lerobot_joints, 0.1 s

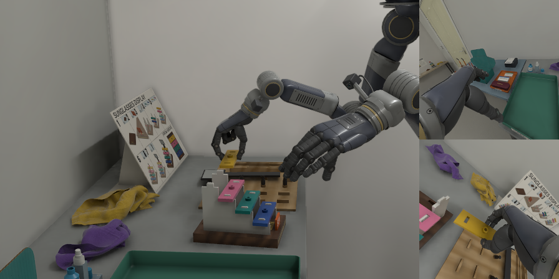R joints 29 27 -33 89 0 -75 22, 571 -263 959, 3 -1 -100, 96 -28 3, 33, tips 15 21 124, 23 70 125, 6 69 125, -10 42 56, -22 41 51. L joints 14 17 17 117 14 -75 7, 512 351 1100, 46 -15 -87, -80 -49 -34, 96, tips 15 12 123, 21 -106 124, 4 -106 125, -13 -107 122, -28 -104 102. Torso joints 692. Base. Camera 791 1337 1438, -10 -96 -26, -99 11 -4
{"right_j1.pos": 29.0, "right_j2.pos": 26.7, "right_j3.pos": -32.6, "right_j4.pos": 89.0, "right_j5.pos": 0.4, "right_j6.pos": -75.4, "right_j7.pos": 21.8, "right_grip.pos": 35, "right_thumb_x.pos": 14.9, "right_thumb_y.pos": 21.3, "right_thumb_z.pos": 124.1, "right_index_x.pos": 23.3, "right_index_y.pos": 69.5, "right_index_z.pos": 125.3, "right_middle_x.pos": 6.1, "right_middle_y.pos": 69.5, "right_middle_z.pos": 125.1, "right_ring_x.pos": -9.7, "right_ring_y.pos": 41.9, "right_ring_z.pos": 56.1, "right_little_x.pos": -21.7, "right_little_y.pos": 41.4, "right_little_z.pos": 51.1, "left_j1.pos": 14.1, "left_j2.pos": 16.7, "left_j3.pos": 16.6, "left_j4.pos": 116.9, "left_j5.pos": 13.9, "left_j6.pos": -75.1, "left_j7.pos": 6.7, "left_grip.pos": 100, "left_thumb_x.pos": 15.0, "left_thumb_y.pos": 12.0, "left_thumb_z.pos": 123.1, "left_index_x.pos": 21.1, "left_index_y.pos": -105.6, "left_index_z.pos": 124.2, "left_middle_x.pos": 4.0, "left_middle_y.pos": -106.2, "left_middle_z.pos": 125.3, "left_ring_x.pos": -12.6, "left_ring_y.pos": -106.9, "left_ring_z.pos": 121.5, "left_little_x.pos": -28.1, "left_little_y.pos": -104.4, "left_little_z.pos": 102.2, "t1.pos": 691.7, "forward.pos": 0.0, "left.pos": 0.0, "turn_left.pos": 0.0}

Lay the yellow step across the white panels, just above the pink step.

{"right_j1.pos": 22.3, "right_j2.pos": 32.0, "right_j3.pos": -32.9, "right_j4.pos": 88.6, "right_j5.pos": -1.2, "right_j6.pos": -81.5, "right_j7.pos": 28.8, "right_grip.pos": 19, "right_thumb_x.pos": 16.3, "right_thumb_y.pos": 37.5, "right_thumb_z.pos": 120.4, "right_index_x.pos": 22.5, "right_index_y.pos": 60.6, "right_index_z.pos": 123.2, "right_middle_x.pos": 6.0, "right_middle_y.pos": 62.1, "right_middle_z.pos": 122.9, "right_ring_x.pos": -10.6, "right_ring_y.pos": 43.5, "right_ring_z.pos": 55.5, "right_little_x.pos": -21.6, "right_little_y.pos": 42.1, "right_little_z.pos": 50.5, "left_j1.pos": 14.1, "left_j2.pos": 16.7, "left_j3.pos": 16.6, "left_j4.pos": 116.9, "left_j5.pos": 14.0, "left_j6.pos": -75.1, "left_j7.pos": 6.7, "left_grip.pos": 100, "left_thumb_x.pos": 15.0, "left_thumb_y.pos": 11.9, "left_thumb_z.pos": 123.1, "left_index_x.pos": 21.1, "left_index_y.pos": -105.6, "left_index_z.pos": 124.2, "left_middle_x.pos": 4.0, "left_middle_y.pos": -106.2, "left_middle_z.pos": 125.3, "left_ring_x.pos": -12.6, "left_ring_y.pos": -106.9, "left_ring_z.pos": 121.5, "left_little_x.pos": -28.2, "left_little_y.pos": -104.4, "left_little_z.pos": 102.2, "t1.pos": 691.7, "forward.pos": 0.0, "left.pos": 0.0, "turn_left.pos": 0.0}
